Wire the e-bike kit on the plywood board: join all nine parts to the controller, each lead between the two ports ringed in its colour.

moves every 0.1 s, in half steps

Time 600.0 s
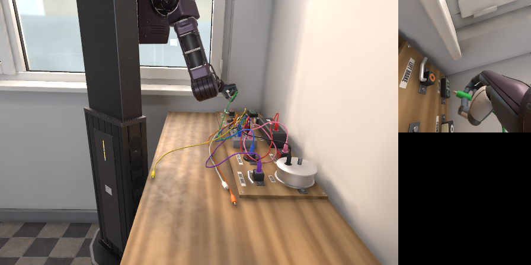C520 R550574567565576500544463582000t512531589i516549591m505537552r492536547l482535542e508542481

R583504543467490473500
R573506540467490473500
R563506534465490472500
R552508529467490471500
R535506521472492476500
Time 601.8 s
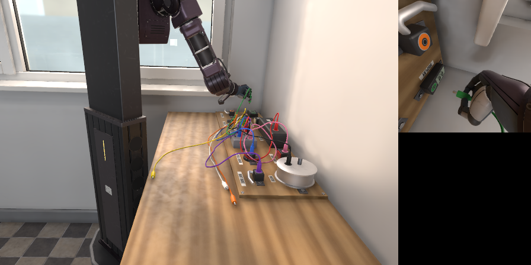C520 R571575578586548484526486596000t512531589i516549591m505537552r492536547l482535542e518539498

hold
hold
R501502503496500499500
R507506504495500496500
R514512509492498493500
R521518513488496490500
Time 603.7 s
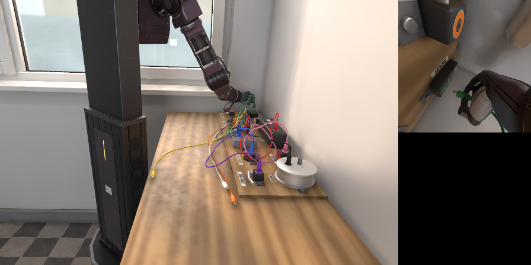C520 R578583581591536481522495598000t512531589i516549591m505537552r492536547l482535542e519538508

R499504497503500505500
R497510495505500510500
R498518493505500510500
R497520495504500508500
R499520497
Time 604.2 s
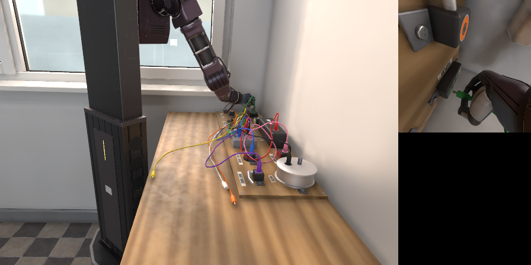C520 R578587580589543483522494597000t512531589i516549591m505537552r492536547l482535542e518538507

R498516499
R497510501
hold
R498506499
Rt507525482i506474479
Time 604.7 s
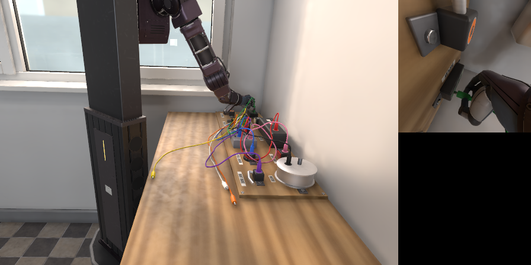C520 R578589580589543483522493597000t512531588i516549591m505537552r492536547l482535542e518538508

hold
hold
R499508497502500501500
R499512496506500502500
R497516495506500502500
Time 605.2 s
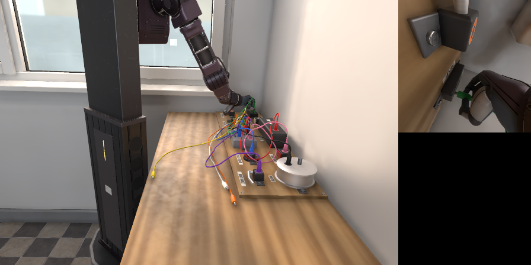C520 R578589580589544484522491597000t511531588i515549591m505537552r492536547l482535542e518538508

R497520495
R497522495500500500500
R497524495500500500500
R498526493500500500500
R500526494
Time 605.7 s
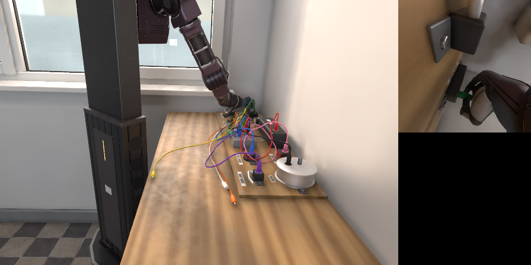C520 R578591580589543485522488597000t509532588i515550591m505537552r492536547l482535542e517538510

hold
hold
R499512497493500502500
R499504497491500503500
R499500497
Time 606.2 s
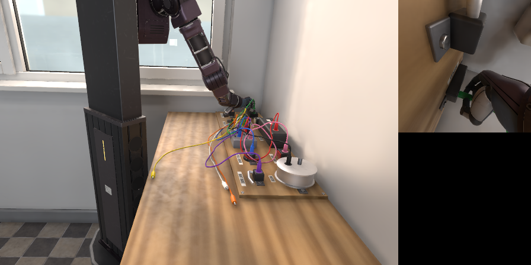C520 R578591580588544484522490597000t510532588i515550591m505537552r492536547l482535542e517538509

R499500497
hold
Ri507472477
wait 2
R499500497t507521485i506474480m500500501l500500501
Rt505511495i503485491m500499504r500498502l501498502
R499500497498500499500t504496502i500500499m500499508r500499504l501497505
R497500497t503491502i499506500m500500507r500499505l501498506
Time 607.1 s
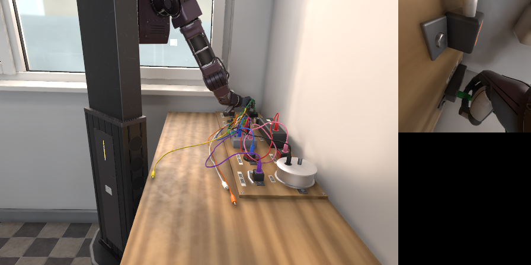C520 R578591580588544484522492597000t511530589i515550592m505536556r492535549l482533544e517538509

R494500498t504491502i499507500m500500505r500499504l500499505
R487498500t502493501i499506500m500500503r500500502
R476494503t500498500i499503500m500500502r500500502
R463488505i499500500r500500502l500500501
R452474506i500499500e492506479
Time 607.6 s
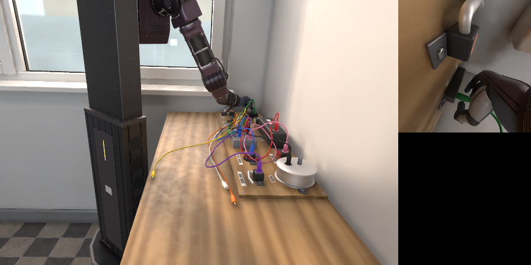C520 R574590580588544484522492597012t515522590i514557592m505537562r492534554l482532549e516539507

R446460506r500500502
R449436503i500499500r500500501
R453416502
R460394500
R465384497
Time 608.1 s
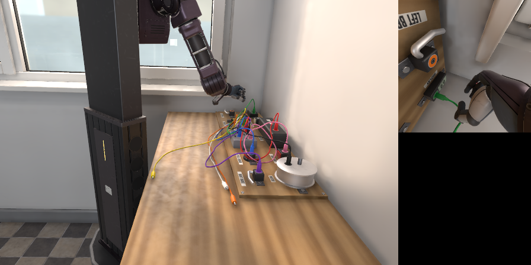C520 R563574580588544484522492597011t514523590i514556592m505537562r492534555l482532550e515540500

R465382497
R466396496e496504492
R471420497e477512499
R480446498e467516504
R490470499e472512504
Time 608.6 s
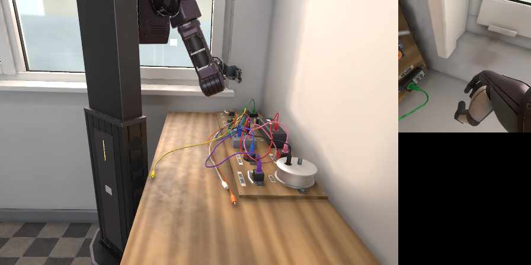C520 R556551579588544484522492597011t514523590i514556592m505537562r492534555l482532550e513541498

R494488500e479510502
Re487504500
R497500501
hold
hold
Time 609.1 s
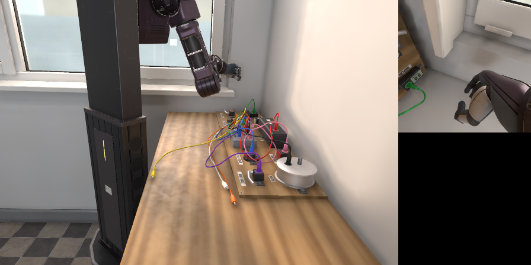C520 R556550579588544484522492597011t514523590i514556592m505537562r492534555l482532550e510542498

B499500501
B493500509
B481501524
B467501541
B455501556
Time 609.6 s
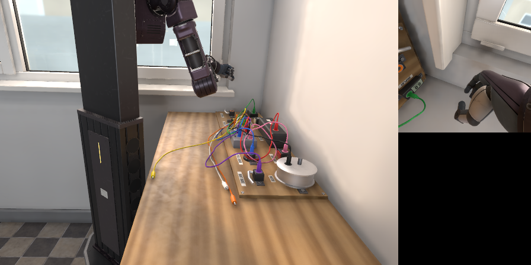C520 R544550582589544491514492599011t514523590i514556592m505537562r492534555l482532550e506542497

B448500565
B443500572
B444500571
B448500567
B455500559
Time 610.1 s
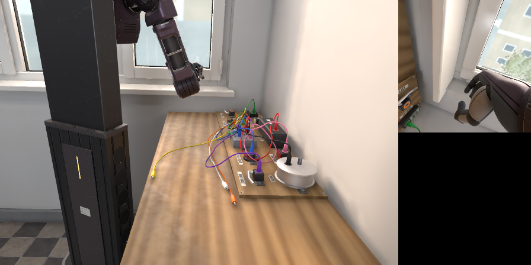C520 R506550583589544513490492599011t514523590i514556592m505537562r492534555l482532550e490542492

B466501544
B479501527
hold
hold
hold
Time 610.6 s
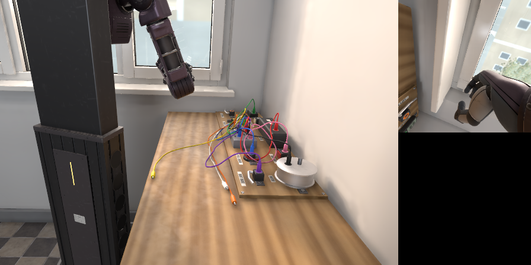C520 R496550582588544519483492598011t514523590i514556592m505537562r492534555l482532550e485542490

hold
hold
hold
R498498499
R501496504503496497500
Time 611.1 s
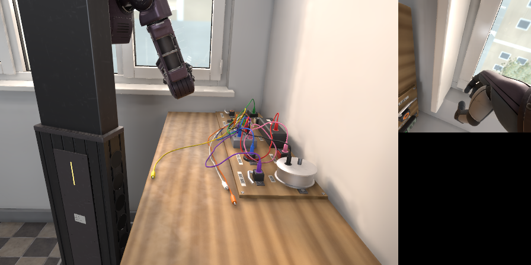C520 R496550582588544519483492598011t514523590i514556592m505537562r492534555l482532550e485542489

R503490511506492494500e519492500
R503482516511488491500e532488499
R504474520514482488500e544482499
R504470522517476486500e556476495
R504470522518470483500e565466493
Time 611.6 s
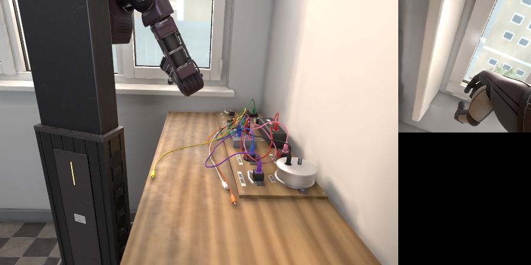C520 R497544587588533535469484594011t514523590i514556592m505537562r492534555l482532550e493539489

R502472521518464483500e574458490
R502476515514458481500e582448486
R502482507510452482500e588436481
R504496495502448482500e590426474
R510510480493444483500e590414467
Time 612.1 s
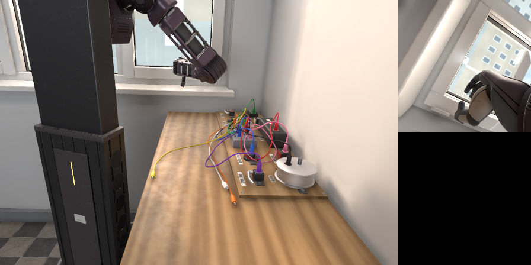C520 R498540589571517568434484573011t514523590i514556592m505537562r492534555l482532550e512526486

R520526462481446486500e585402462
R534540439469450490500e579390454
R552552414456454493500e572382445
R572560384445464495500e560376435
R592562353435474499500e546368426
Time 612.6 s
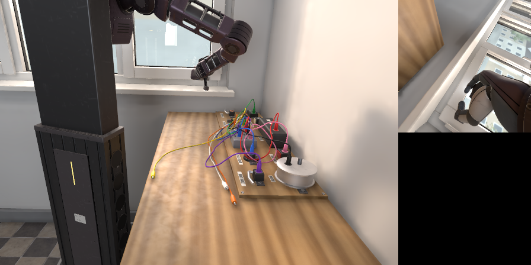C520 R509552570544538581411508545011t514523590i514556592m505537562r492534555l482532550e530500474

R607556324426488502500
R618546292417502503500
R616530264414516507500
R615516226405532508500e477380400
R610504189397550508500e460390400
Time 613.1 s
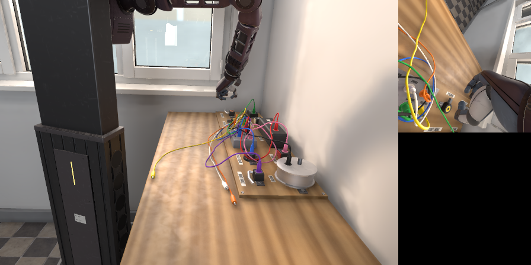C520 R537562513545583533413532538011t514523590i514556592m505537562r492534555l482532550e532469453

R595482163393568502500e447408402
R556464132384564497500e442414417
R488464178396522510500e457436451
R438478263425478531500e481460488
R417490357458456548500e501480511
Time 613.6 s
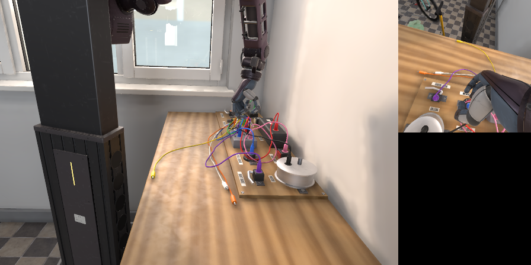C520 R540557439540582459416551520011t514523590i514556592m505537562r492534555l482532550e521451436

R421490398474454550500e507488517
R426486414482460551500e509492518
R433482425488466546500e509494518
R438480437493474544500e508496515
R447480450495480536500e507498513
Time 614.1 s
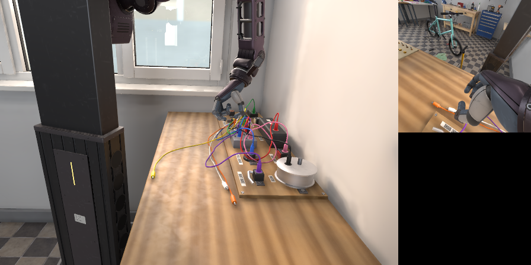C520 R523553419519588457402516489011t514523590i514556592m505537562r492534555l482532550e523448440

R458480460497486530500e505498510
R467482471497488524500
R477486480499492516500
R485492489499496510500
hold
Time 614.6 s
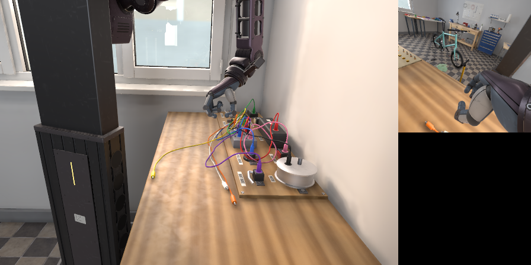C520 R516550413508590457402500481011t514523590i514556592m505537562r492534555l482532550e523447441

hold
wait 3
R498500506
R498500508
hold
R499498504
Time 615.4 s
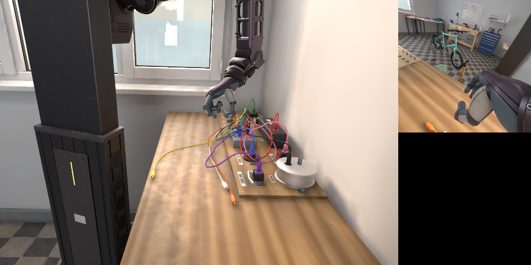C520 R516550413508590457402500481011t514523590i514556592m505537562r492534555l482532550e523447441

hold
hold
R502516501502500501500
R506536495
R510568488506498502500
R514590483508498500500
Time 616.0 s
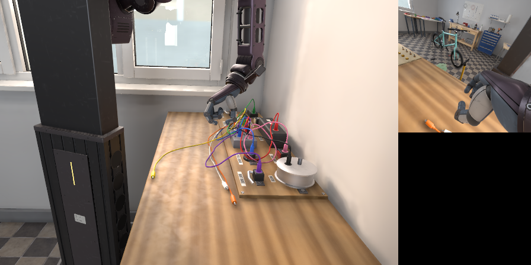C520 R517556412508591459402500481011t514523590i514556592m505537562r492534555l482532550e526453442

R514608481510498501500
R517610484510498501500
R517604493
R513592504503498499500e510606549
R505574516499498497500e501584532
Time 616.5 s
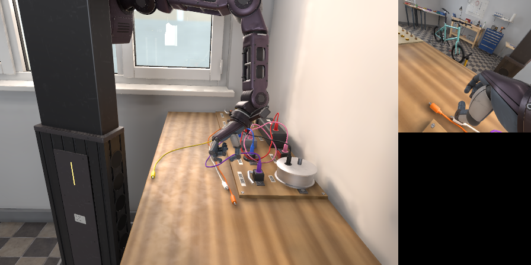C520 R522582409507593465402500480011t514523590i514556592m505537562r492534555l482532550e532480453

R502564521496500499500
R502554528494500498500
R504550528492500498500
R502536521
R502524515496500499500
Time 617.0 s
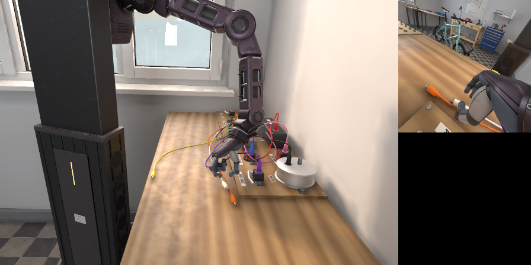C520 R523595414508592461402500479011t514523590i514556592m505537562r492534555l482532550e530494458

R500510508
R498506506
hold
hold
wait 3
R500496500
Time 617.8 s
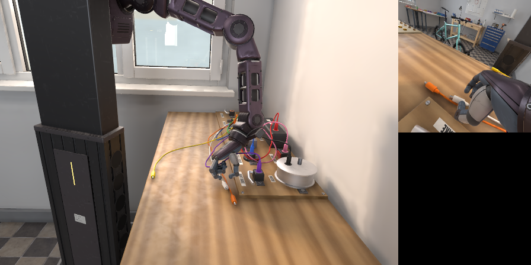C520 R523597415508591460402500479011t514523590i514556592m505537562r492534555l482532550e529496459

hold
hold
hold
R494508498498500499500
R492518493496502499500
R488524490494502498500
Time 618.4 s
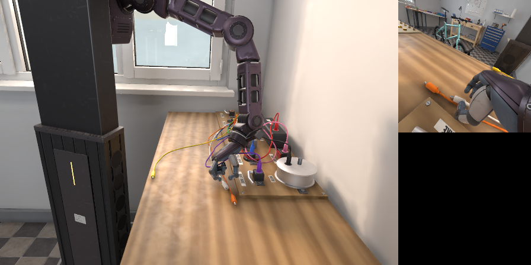C520 R523599414509591459402500480011t514523590i514556592m505537562r492534555l482532550e529498459

R484522491494504498500
R481514494496504499500
R478508495498506499500
R478504497500506500500
R478504497500506500500
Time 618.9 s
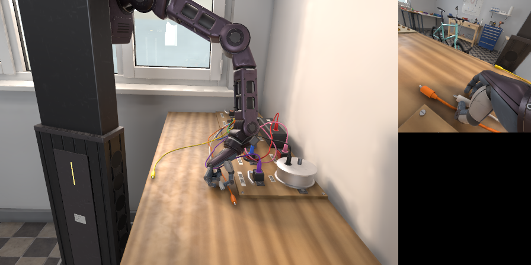C520 R518602412507590456401500484011t514523590i514556592m505537562r492534555l482532550e527502459

R484504499500504500500
R489504501500504500500
R494502500
R496500501500502500500
hold
